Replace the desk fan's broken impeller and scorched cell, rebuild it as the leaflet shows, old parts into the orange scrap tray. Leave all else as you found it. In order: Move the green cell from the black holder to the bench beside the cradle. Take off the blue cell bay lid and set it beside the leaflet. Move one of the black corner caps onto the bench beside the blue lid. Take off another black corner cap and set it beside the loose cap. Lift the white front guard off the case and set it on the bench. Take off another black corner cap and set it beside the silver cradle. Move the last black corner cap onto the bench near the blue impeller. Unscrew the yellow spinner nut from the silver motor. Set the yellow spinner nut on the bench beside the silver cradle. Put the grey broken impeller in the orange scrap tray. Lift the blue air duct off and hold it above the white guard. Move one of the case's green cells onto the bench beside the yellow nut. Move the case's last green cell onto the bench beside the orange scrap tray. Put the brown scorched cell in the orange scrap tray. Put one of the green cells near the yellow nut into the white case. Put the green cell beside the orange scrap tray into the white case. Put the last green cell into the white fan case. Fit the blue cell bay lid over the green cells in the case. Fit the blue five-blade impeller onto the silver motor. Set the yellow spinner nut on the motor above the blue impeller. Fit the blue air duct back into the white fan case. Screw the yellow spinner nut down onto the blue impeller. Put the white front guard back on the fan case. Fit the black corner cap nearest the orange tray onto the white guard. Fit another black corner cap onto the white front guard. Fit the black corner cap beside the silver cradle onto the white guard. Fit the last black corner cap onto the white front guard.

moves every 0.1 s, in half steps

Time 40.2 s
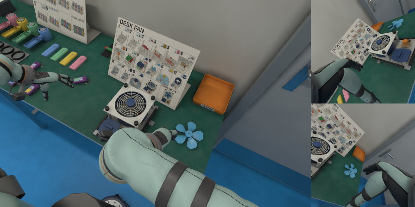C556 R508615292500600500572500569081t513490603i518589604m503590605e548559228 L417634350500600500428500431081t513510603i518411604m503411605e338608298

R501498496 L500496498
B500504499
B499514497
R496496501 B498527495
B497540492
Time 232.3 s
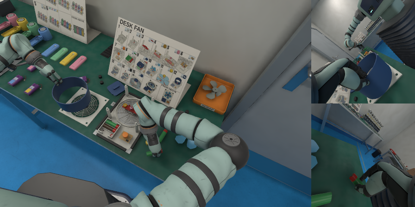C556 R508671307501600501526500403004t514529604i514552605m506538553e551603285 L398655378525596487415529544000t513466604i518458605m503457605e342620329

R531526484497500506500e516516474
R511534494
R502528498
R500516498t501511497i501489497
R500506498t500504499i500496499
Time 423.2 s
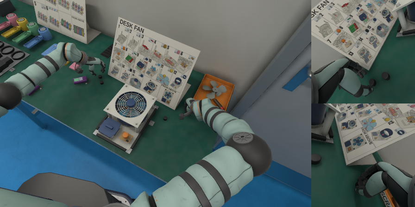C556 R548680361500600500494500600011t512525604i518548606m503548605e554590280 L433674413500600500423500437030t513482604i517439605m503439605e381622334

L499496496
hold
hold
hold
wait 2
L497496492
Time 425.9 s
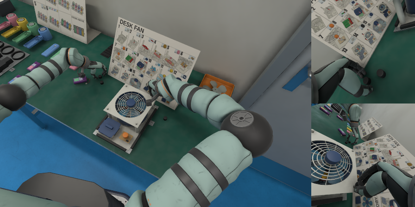C556 R505655364499600504460495591011t512524605i518548606m504547605e548575285 L434680413500600500422500437030t513482604i517439605m503439605e386622333

hold
hold
R499498496 Lt500498500i500501500m500502500
Lt500496500i500504500m500504500
Lm500504500
Lt500497500m500504500
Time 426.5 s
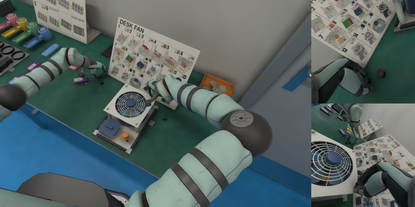C556 R505655364498600505460495591011t512525605i518548606m503548606e548576285 L434680413500600500423500437025t513479604i517442605m503443605e386622333

Lt500497500i500503500m500504500
Li500503500m500504500
Lt500497500i500503500m500504500
Lt500497500i500504500m500504500
Lt500497500m500505500
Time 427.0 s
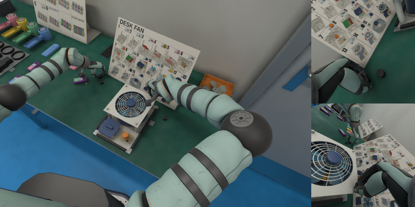C556 R505655364498600505460495591011t512525605i518548606m503548606e548576285 L434680413500600500423500437017t513476604i517446605m503448605e386622333

Lt500497500i500504500m500505500
Lt500501500i501500500m500505500
Lt500497499i500501499m500500499
Lt501491498i500504499m500501499
Lt501486496i499507498m500501498
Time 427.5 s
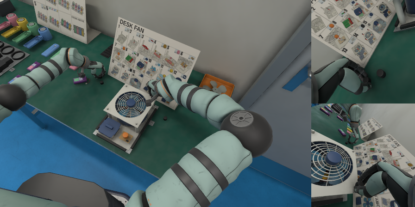C556 R505655364498600505460495591011t512525605i518548606m503548606e548576285 L434680413500600500423500437014t513476604i518448605m503451605e386622333

Lt501489496m500503498
Lt500492498m500504499
Lt499495499i500506498
Lm501503499
Li500505499
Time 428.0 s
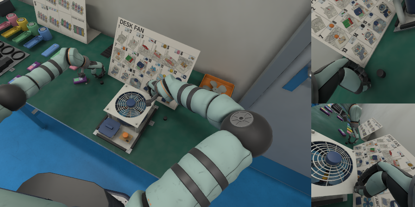C556 R505655364498600505460495591011t512525605i518548606m503548606e548576285 L434680413500600500423500437011t513474604i518449605m503451605e386622333

Lt500492498i500504499
hold
hold
hold
hold
R500498498
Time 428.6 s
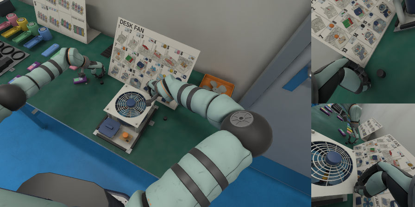C556 R505655364498600505460495591011t512525605i518548606m503548606e548576285 L434680413500600500423500437011t513474604i518449605m504451605e386622333

hold
hold
hold
R498504498 L499476494
R498510498 L501458492500502500500
R498512498 L513456482500508500500
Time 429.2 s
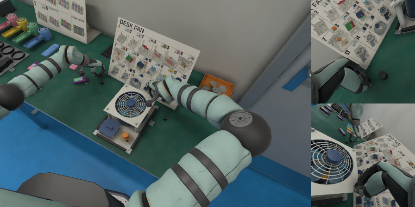C556 R505656364498600505460495591011t512525605i518548606m503548606e548577286 L434676412500600500422500437011t513474604i518449605m504451605e383622334

R498510498 L529460470500516498500
L551458455500526498500
L569456443500536498500t501491497i499506498
R499498496 L576454436501540496500t501490497i499507498m500503499
L578454434501540496500t501489497m500504499
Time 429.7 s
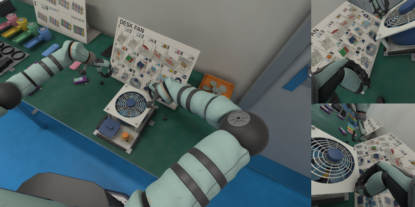C556 R505658365498600505460495591011t512525605i518548606m503548606e548578286 L447666402501600501410501456011t513473604i518449605m504451605e382621334

L576454436501538496500
L576456436499538496500
L573460440500538498500m500504498e555482496
L567466445500534498500
L549480456498526498500t500494498i500505498m500503498
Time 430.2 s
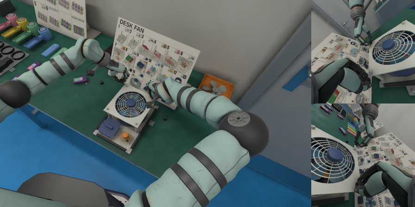C556 R505658364498600505460495591010t512525605i518548606m503548606e548578286 L468656386504600501400504491010t513473604i517449605m503451605e393617334

Rt502510497i499492497m501496498 L530492472500516498500m500502499
Rt502511497 L512498486500508498500
Rt502512496i499491496m500495497
Rt501508498i499493497m500496498
hold
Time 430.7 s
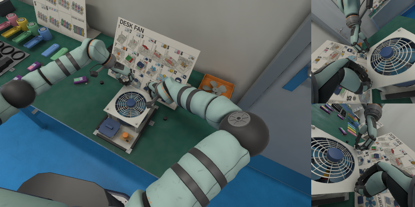C556 R505658364498600505460495591010t513525604i517548605m503547605e548578286 L474654381505600500400505502011t513474604i518449605m503451605e396616333

hold
Rm500497499
Rt501509497i500492497
Rt501511497i500491497m500496498
Rt501512497m501495498
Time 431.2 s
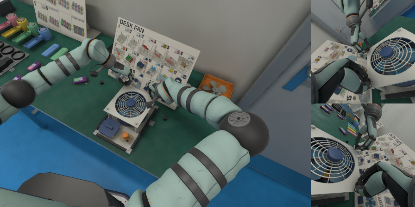C556 R505658364498600505460495591010t513525604i518548605m503548605e548578286 L474654381505600500400505502011t513474604i518449605m503451605e396616333

Rt500508498i500493497m501496498
R496496497
Rm500497498
Ri499493498
hold
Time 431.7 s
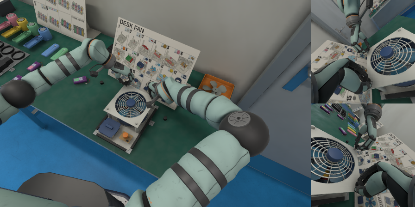C556 R505658364498600505460495591010t513525604i518548605m503548605e548578286 L474654381505600500400505502011t513474604i518449605m503451605e396616333

L496498497
hold
hold
hold
Rt500504499i500497499m500498500 L496502497
Rt500499500i500499500m500499500 L496510497
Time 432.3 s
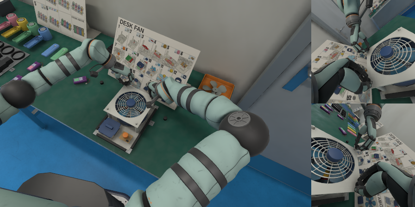C556 R505658364498600505460495591010t513525604i518548605m503548605e548578286 L474655381505600500400505502011t513474604i518449605m503451605e396616333

Ri500501500m500501500 L496512497
Rt500499500i500502500m500502500 L497508495
Rt500498500i500502500m500503500 L497504495
Rt500497500i500503500m500503500
Rt500492500i500511500m500510500
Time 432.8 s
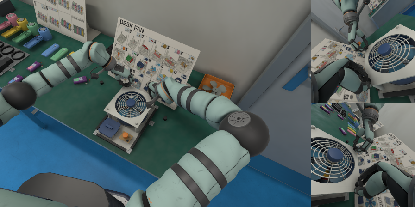C556 R505658364498600505460495591016t512522605i518551606m503551605e548578286 L474658381505600500400505502011t513474604i518449605m503451605e397618332

Rt500495500i500509500
Rt500498500
hold
R498488498
R498480498
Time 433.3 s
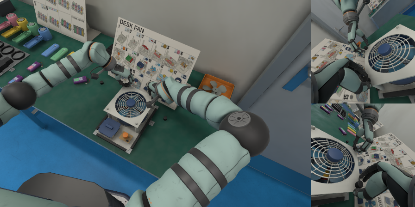C556 R505657365498600505460495591029t512518605i518560606m503560606e548577286 L474658381505600500400505502011t513474604i518449605m503451605e397618332

R499478496496500497500
R499480494490500497500
R497486495
hold
hold
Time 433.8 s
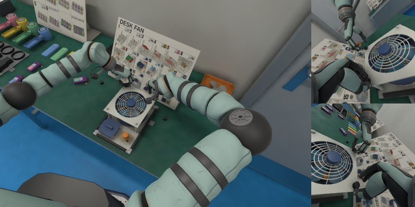C556 R506654364500600500460500592029t512518605i518560606m503560606e547575286 L474658381505600500400505502011t513474604i518449605m503451605e397618332

Rt500504500i500495500m500497500
Rt500506500i500493500m500494500
Ri500493500
Rt500505500i500493500m500494500
Rt500504500i500493500m500494500
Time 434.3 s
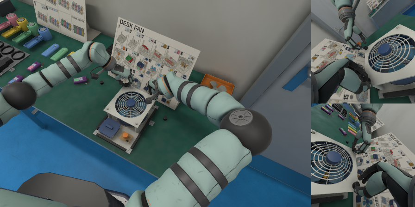C556 R506654364500600500460500592017t512524605i518552606m503554606e547575286 L474658381505600500400505502011t513474604i518449605m503451605e397618332

Rt500505500i499493500m500494500
Rt500505500i499492500m500494500
Rt500505500i500493499m500494500
Rt500505500m500494500
Rt500505500
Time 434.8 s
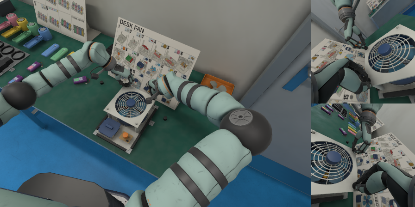C556 R506654364500600500460500592000t513531605i518542605m503545606e547575286 L474658381505600500400505502011t513474604i518449605m503451605e397618332

R496498497t500505500m500497499
R496504497t500503499i499498499
R498512498t501507497i499495498m500497498
R498514498t501511496i499493497m501496498
R499514496t501509497i499495498m501498499
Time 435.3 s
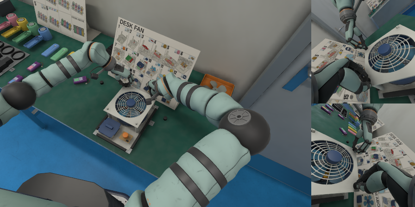C556 R505655364499600501460499592000t512534604i518541605m503541604e547576287 L474658381505600500400505502011t513474604i518449605m503451605e397617332

Rt501507498m500498500
hold
Ri500494498
hold
Ri500495498
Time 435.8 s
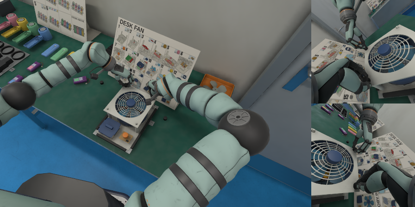C556 R505655364499600501460499592000t512534604i517541605m503539604e547576287 L474658381505600500400505502011t513473604i518449605m503451605e397617332

hold
hold
hold
hold
L500498500
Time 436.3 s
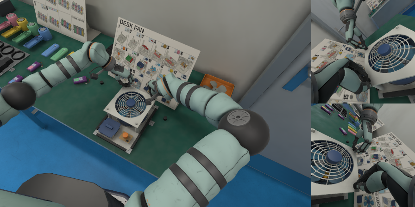C556 R505655364499600501460499592000t512534604i518541605m503539604e547576287 L474658381505600500400505502011t513473604i518449605m503451605e397617332

hold
L500496500
hold
hold
R501490496 Lt500495499i500504499
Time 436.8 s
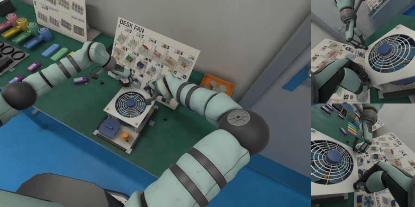C556 R505655364499600501460499592000t512534604i518541605m503539604e547576287 L474658381505600500400505502011t513474604i518449605m503451605e398617332

R501472494e497482495 Lt500498500i500501500m500501500
R508464489t501501499i500501500m500504500 Lt500501500i500499500m500499500
R517472480t501491500i500512501m500512501 Li500498500m500498500
R529490470t501485500i501519501m500520501 Lt499501500i500498500m500497500
R538508463t500485500i500517500 Lt499502500i500497500m500497500
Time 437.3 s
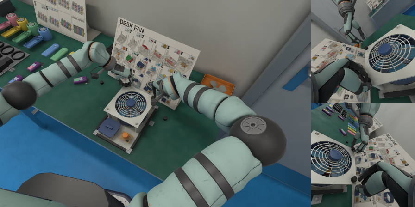C556 R511650359500600501460499592016t513525604i518554606m503554606e550572281 L474658381505600500400505502015t513476604i518447605m503449605e397617332

R535532467t500490500 Lt500506500i500494500m500492500
R528554474 Lt500506500i500494500m500491500
R524570475 L496490497
R522578475 L496480497t500502500i500497500
R520570477 L497478495499500506500
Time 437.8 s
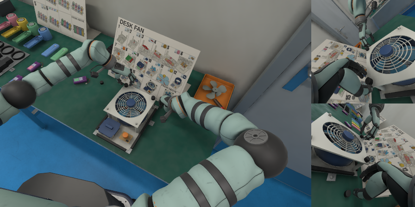C556 R519668352500600500460500592030t513518604i518560605m503560606e554580277 L474656381504600500400504502029t513482604i518440605m503440605e397616333

R515552482 L497480495499500510500
R506526489 L497486495
L497492495502500502500
R496498497
Lt500497500i500502500m500503500
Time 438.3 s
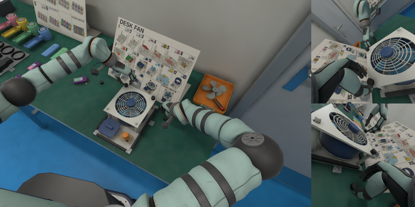C556 R521674351500600500460500592030t513518604i518560605m503560606e555584277 L474654381500600500400500502030t513482604i518440605m503440605e398613333

Lt500494500i500504500m500505500
hold
Lt500495500i500504500m500505500
Lt500496500i500504500m500505500
Lt500497500i500504500m500505500
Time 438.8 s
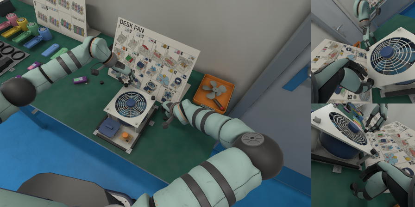C556 R521674351500600500460500592030t513518604i518560605m503560606e555584277 L474654381500600500400500502016t513475604i518446605m503447605e398613333

Lt500496500i500504500m500505500
Lt500496500i500504500m500505500
Lt500496500i500504500m500505500
Lt500496500i500504500m500505500
Lt500496500i500504500m500505500
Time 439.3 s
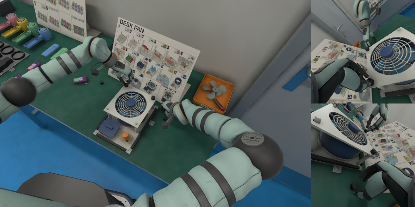C556 R521674351500600500460500592030t513518604i518560605m503560606e555584277 L474654381500600500400500502004t513469604i518451605m503455605e398613333

Lt500496500i500505500m500505500
L497498495t500496500i500505500m500503500
L497504495t500496500i499505500
L496512497t500496499i499502499m500502499
L496512497t500492497i499505497m500503498
